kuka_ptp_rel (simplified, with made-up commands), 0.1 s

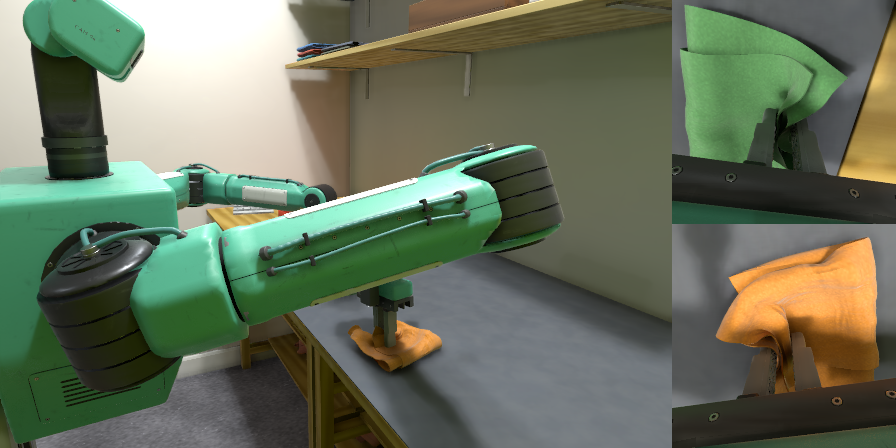R joints 105 19 -113 104 -81 74 75, 524 -37 14, 1 -8 -100, 10 -99 8, 15. L joints 85 57 -89 109 90 -85 44, 550 281 14, -1 -8 -100, 14 99 -8, 16. Torso joints 491. Base. Camera 60 -707 443, 46 85 -25, 88 -47 0

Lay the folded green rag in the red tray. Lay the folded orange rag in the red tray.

R: PTP_REL {A1 0.25, A2 0.25, A3 -0.42, A4 0.22, A5 0.05, A6 -0.29, A7 -0.15}
R: GRIP(11.1)
L: PTP_REL {A1 -0.11, A2 -0.21, A3 0.06, A4 -0.03, A5 0.10, A6 0.18, A7 0.19}
L: GRIP(10.9)
